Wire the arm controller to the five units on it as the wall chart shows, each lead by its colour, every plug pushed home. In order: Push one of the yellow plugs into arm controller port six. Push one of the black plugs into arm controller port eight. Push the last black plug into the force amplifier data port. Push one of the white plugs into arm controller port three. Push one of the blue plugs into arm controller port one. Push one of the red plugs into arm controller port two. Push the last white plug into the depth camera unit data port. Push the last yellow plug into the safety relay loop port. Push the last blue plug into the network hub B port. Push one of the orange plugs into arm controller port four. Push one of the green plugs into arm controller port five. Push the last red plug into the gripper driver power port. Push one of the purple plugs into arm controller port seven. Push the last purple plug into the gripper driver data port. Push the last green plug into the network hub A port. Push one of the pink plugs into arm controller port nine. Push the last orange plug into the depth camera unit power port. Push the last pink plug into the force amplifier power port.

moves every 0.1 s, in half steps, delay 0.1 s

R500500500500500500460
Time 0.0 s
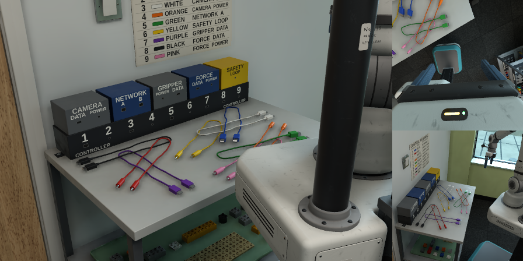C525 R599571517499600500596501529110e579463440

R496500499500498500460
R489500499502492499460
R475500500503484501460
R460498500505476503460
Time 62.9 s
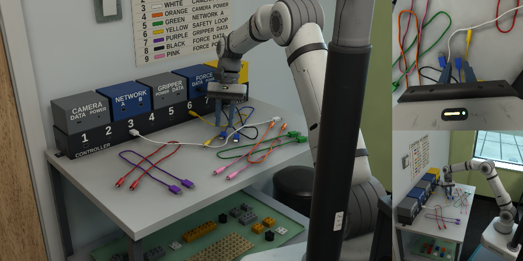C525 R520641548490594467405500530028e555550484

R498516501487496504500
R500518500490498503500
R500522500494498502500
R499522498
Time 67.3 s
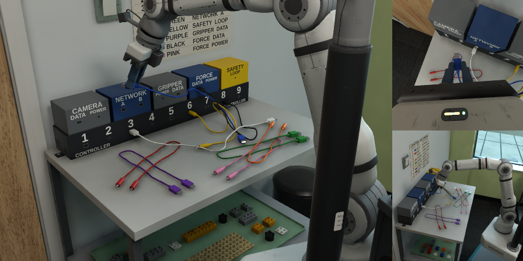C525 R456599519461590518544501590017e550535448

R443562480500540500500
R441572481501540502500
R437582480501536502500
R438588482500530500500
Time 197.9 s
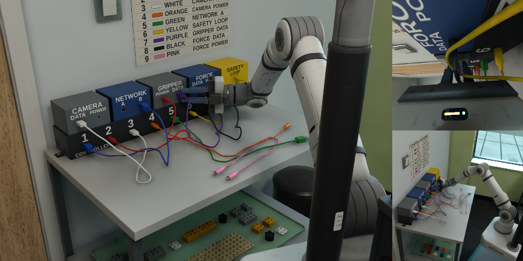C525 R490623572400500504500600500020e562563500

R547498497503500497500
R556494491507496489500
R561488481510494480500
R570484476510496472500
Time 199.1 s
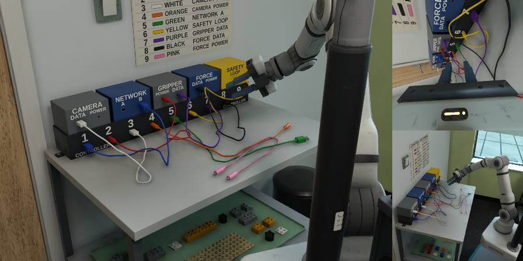C525 R526617560415551515551586501028e575540472

R550494478491524471500
R548496480489526472500
R546494481490528474500
R545496482490528474500
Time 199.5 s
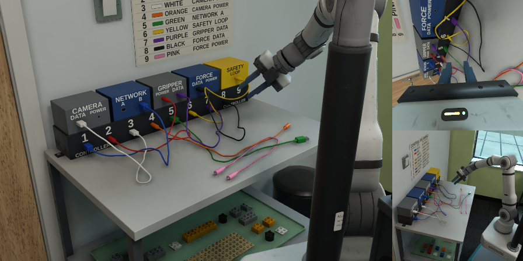C525 R537615555431568524566573485028e576534458

R544498480490528476500
R542500480490530476500
R542500480490530476500
R540502481490530476500
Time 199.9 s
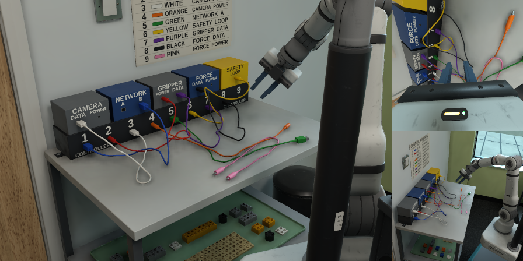C525 R546615551449580532572560465028e575531447

R541502483491530478500
R541504483491530478500
R541506483491532478500
R538508482491532478500
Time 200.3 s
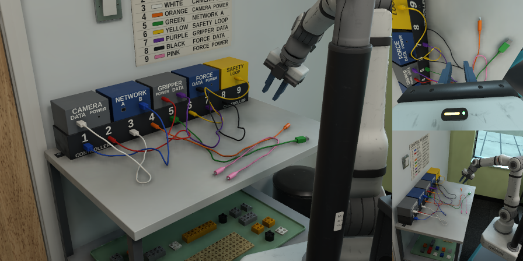C525 R555616547473590535570543443028e575530439

R536508482491530478500
R537510484490530476500
R537514484490530476500
R537518484492530475500
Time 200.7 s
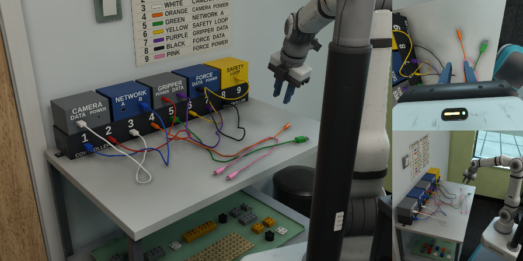C525 R562618543493594533563529428028e574530437

R536520482492530475500
R535524485492530473500
R533530485492528473500
R533540485492526473500
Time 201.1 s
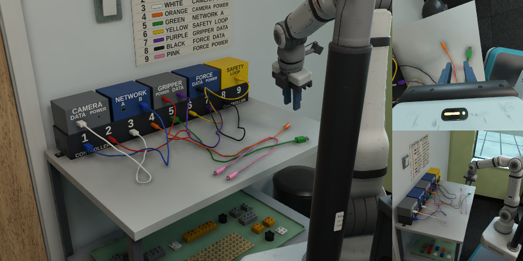C525 R569622540517595526551514415028e573530439

R531550484492524473500
R524558488493520479500
R517562493495514485500
R511550494497506490500
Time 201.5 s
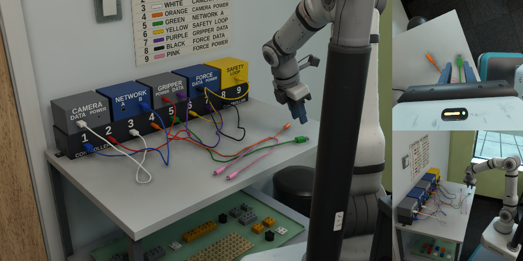C525 R575635537537592516537501407028e570532450

R503532497
R501514497
R500504500500502500500
hold
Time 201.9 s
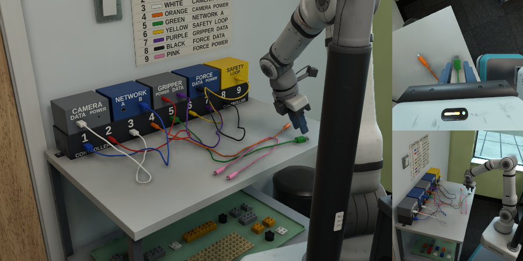C525 R576640537539591515537500407028e569533452

R500500500500500500500
R500502500
R500510500
R498518501
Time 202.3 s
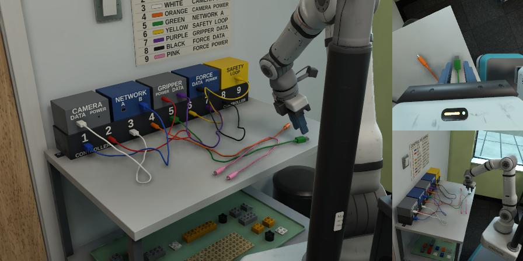C525 R576640537539591515536500407028e569533453

R499526503500498500500
R499530503
R500530500
R499524498
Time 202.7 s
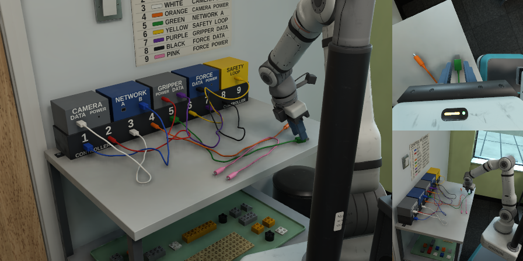C525 R576646537539591515537500407028e569534456

R500514500
R500508500
R500504500
hold
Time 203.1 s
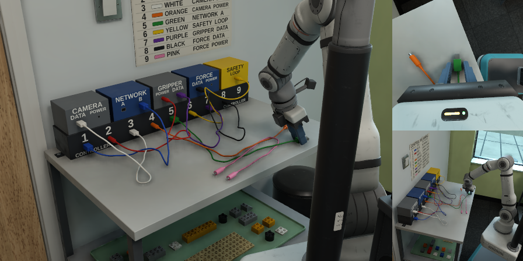C525 R576648537539591515537500407028e568535458

hold
R500502500500500500472
hold
hold
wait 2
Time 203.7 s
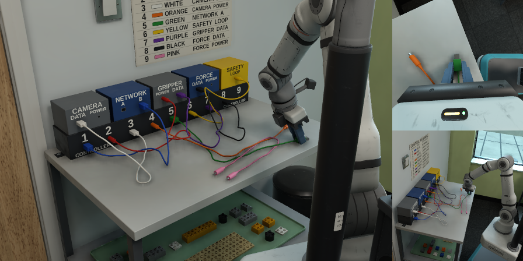C525 R576648537539591515537500407017e568535458

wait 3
R500488500
R498470501
R488442495500496500500
R477420493500494500500
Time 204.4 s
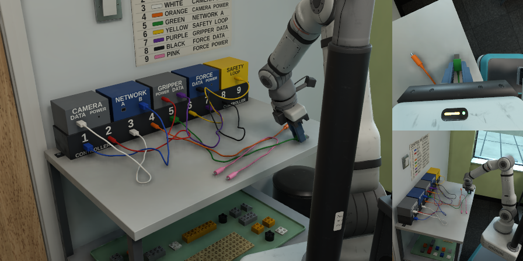C525 R575644537539591515537500407017e569533454

R462406487500488500500
R453404485500480500500
R448404481500472500500
R443408478500468500500
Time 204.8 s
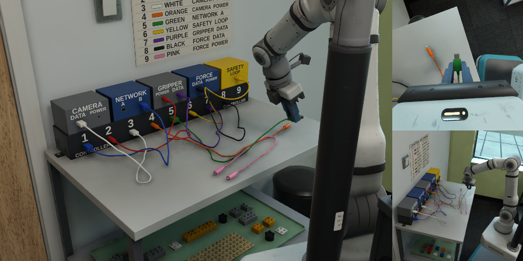C525 R568628535537591519545500411017e570531444

R441416479499464498500
R441426479500462500500
R440438477500462500500
R440444477500462500500
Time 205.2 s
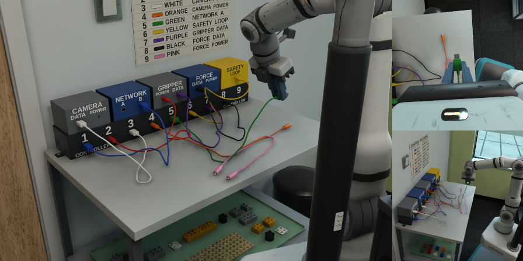C525 R555608530530591529569500428017e574529429

R436454478498462501500
R436460478498462501500
R436466478500462500500
R435470479500460500500
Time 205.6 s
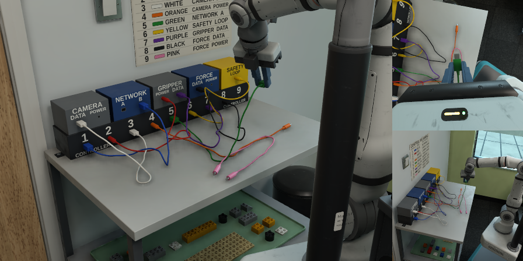C525 R543599526523591535584500446017e576529425

R433476481501460502500
R431480482501462502500
R431484482500462500500
R430490485500460500500
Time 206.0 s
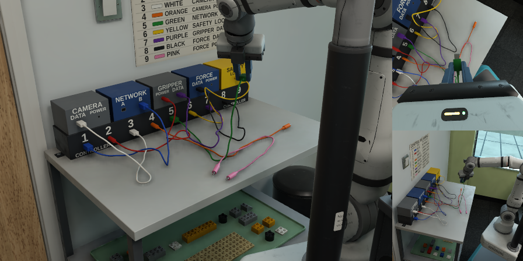C525 R529594521512590541596500472017e578529423

R429496487500460500500
R425498490501462502500
R424502493501462502500
R422508493500462500500
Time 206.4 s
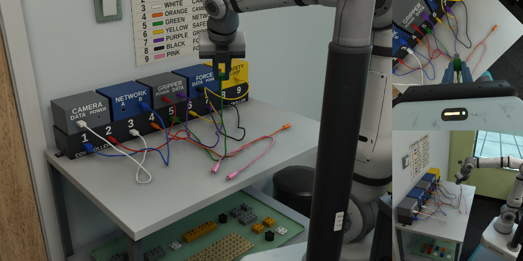C525 R514593518500590543600500500017e577529424

R421514496500460500500
R416518501501460502500
R414526506499462503500
R411534510498462501500
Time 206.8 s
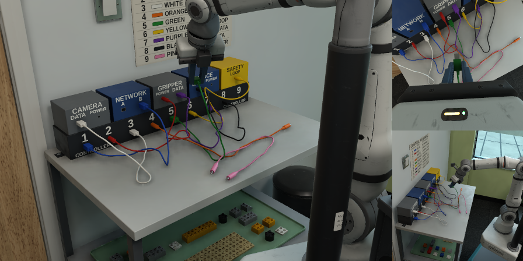C525 R495596518486590541595500532017e569529431

R406542515500462500500
R404548520501466502500
R406556528501472502500
R410560535501478502500
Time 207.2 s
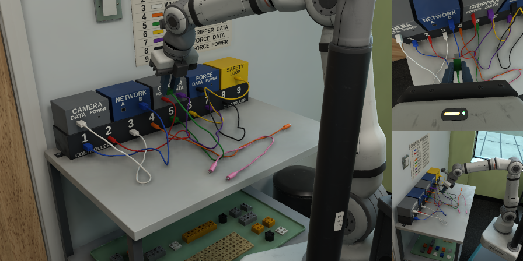C525 R478604521477590537585500552017e560531439

R417562541501486502500
R424560545501492502500
R436554543
R450544539
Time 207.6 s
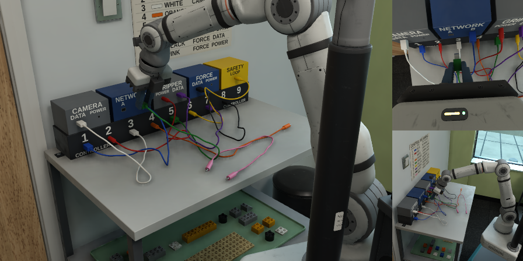C525 R458618530473590533578501562017e542539454

R467530529
R481518519
R492506509
R497502503
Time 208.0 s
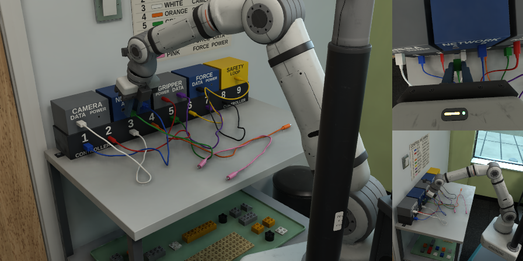C525 R452624535472590534578501562017e537542458

hold
hold
hold
hold
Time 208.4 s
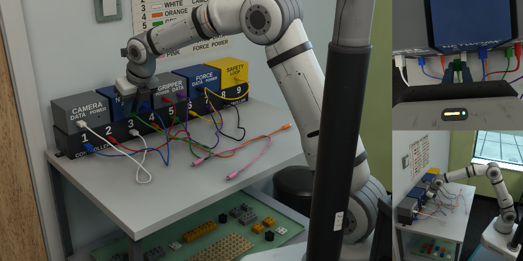C525 R452624535472590534578501562017e537542458

R499498503
R497498505
R494500508499500498500
R492500509
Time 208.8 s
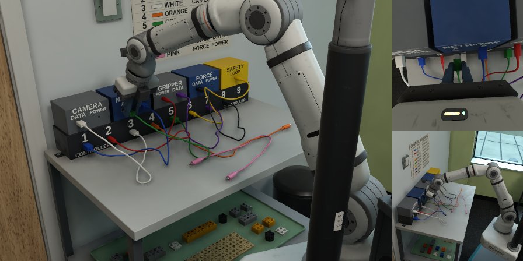C525 R452624536472590534578501562017e536543459

R492498509
R494500508
R493500511
R493500511
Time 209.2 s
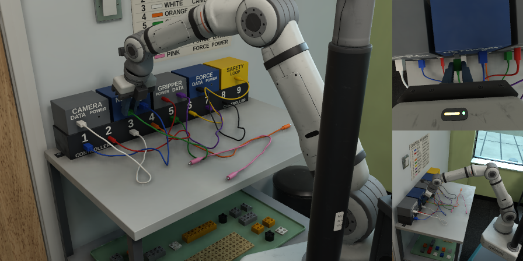C525 R450624538473590534578500562017e535544460

R493498511
R491498511
R492498513503500501500
R490498514
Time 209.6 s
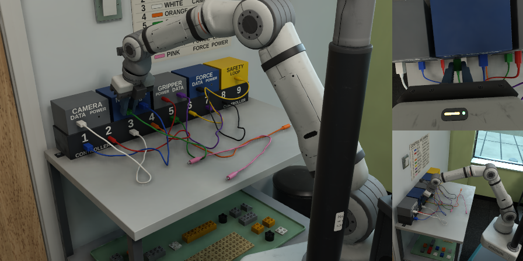C525 R449624539474591533578500562017e533545462

R492498513
R493498511
hold
hold
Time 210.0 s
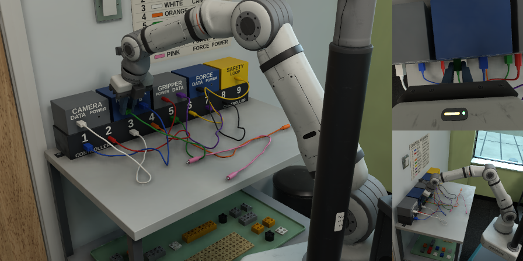C525 R448624540474591533578500562017e532546462

hold
hold
hold
hold
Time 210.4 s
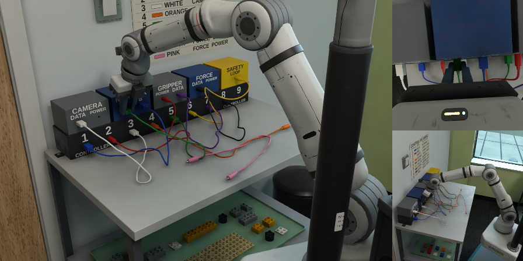C525 R448624540474591533578500562017e532546462

hold
hold
hold
hold
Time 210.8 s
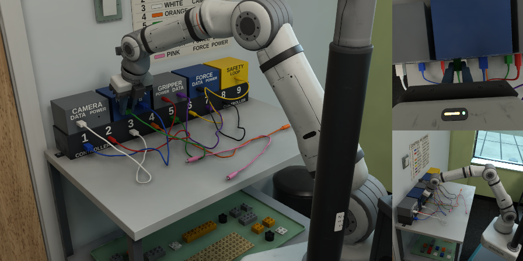C525 R448624540474591533578500562017e532546462

R497498505503500501500
R500500500500500500514
R500500500500500500511
hold
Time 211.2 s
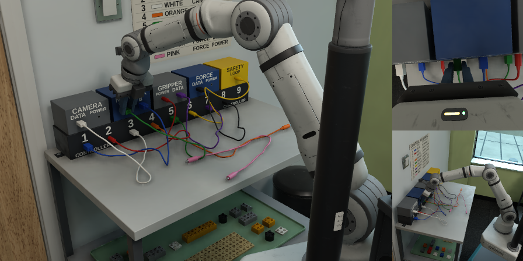C525 R448624540474591532578500563027e533546462

hold
R500496500
R501486497
R506474494
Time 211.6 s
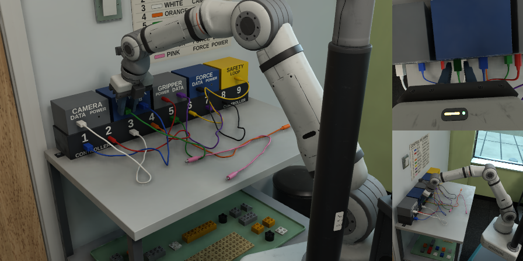C525 R448624540474591533578500563028e533546462

R517468486500492500500
R526472477503484501494
R540480468503476503500
R550488461503468503500
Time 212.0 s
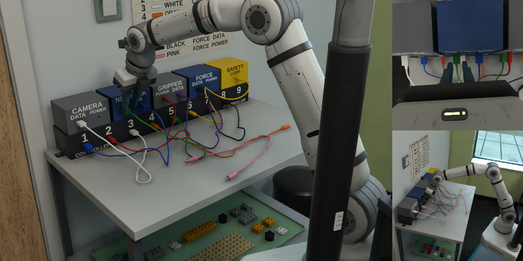C525 R452618536471590532573500568022e537543459

R556496459503462503500
R558502456504460505500
R558508456502460506500
R558510458501462504500
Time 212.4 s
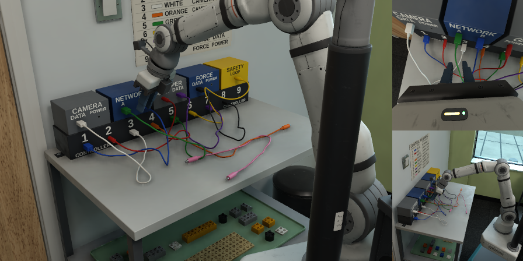C525 R464617528460588525552500585022e549536452

R554512460501460504500
R556514457502460506500
R556514459502460506500
R556514459501460504500
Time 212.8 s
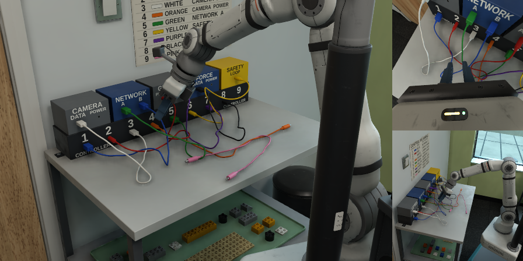C525 R477620518450586512523500597022e560532444

R554516460501460504500
R554518460502460506500
R554518460500460506500
R555520462499460504500
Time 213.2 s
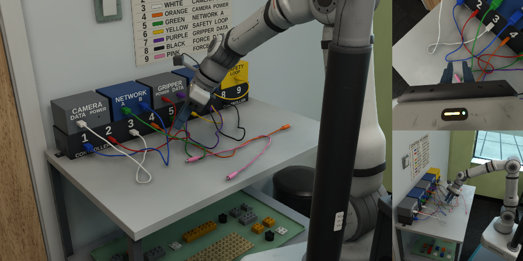C525 R489624509445583498495499600022e565531441

R555520462499460504500
R556520459499460504500
R556522459497460505500
R554522460497460505500
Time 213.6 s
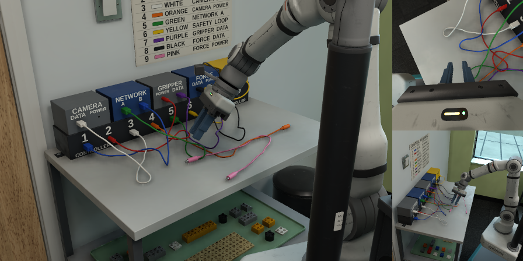C525 R499627502444581484470499596022e567530441

R554524460497460503500
R554524460497460503500
R555526462497462503500
R553526462495462504500
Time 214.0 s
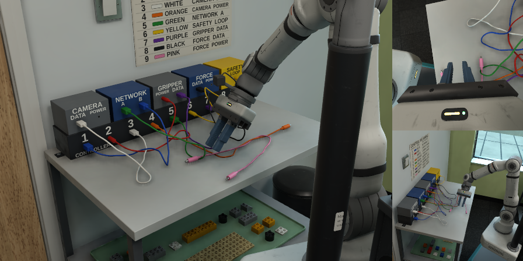C525 R512633493449579465442499581022e568531443

R548524466497466503500
R540522473497472503500
R527518479498480501500
R515514489498488501500
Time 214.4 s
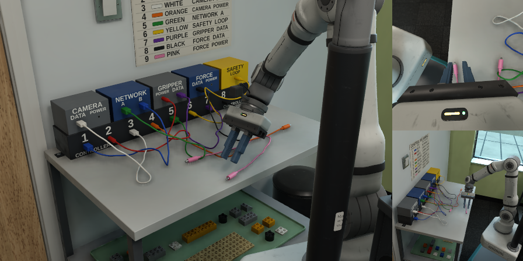C525 R520637487455577454427499569022e568531446

hold
R504502499500498500500
hold
hold
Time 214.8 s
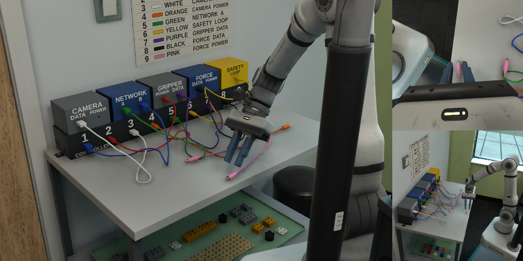C525 R521639486457577452425499566022e568532448

R498506501496500501500
R496512499495500504500
R496516501492500507500
R497516499490500507500
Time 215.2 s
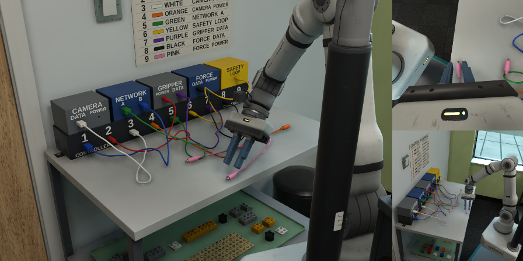C525 R520640486456575450425499566022e568532450

R498520501490500507500
R498522501493500504500
R500522500
R500520500
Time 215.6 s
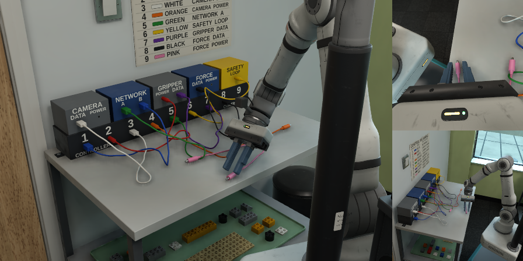C525 R520645486453569446425500566022e566535458

R500516500
R500510500
hold
hold
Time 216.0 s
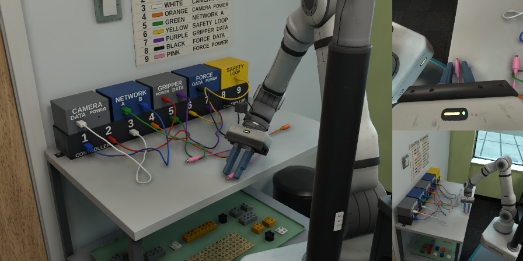C525 R520647486453569446425500566022e565535460

R500500500500500500478
hold
hold
hold
hold
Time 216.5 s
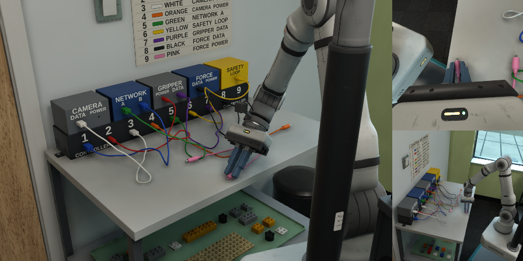C525 R520647486453569446425500566011e565535460

hold
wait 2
R500486500
R501468502
R507442508500502500500
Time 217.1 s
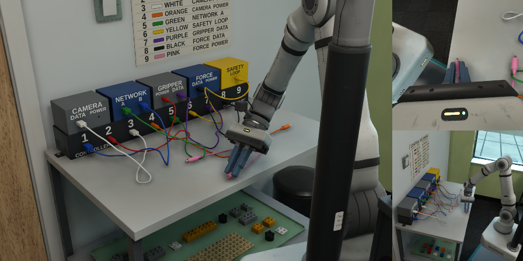C525 R520646486453569446425500566010e565535459

R514420519500506500500
R525406532500512500500
R532402542500518500500
R536406554498526501500
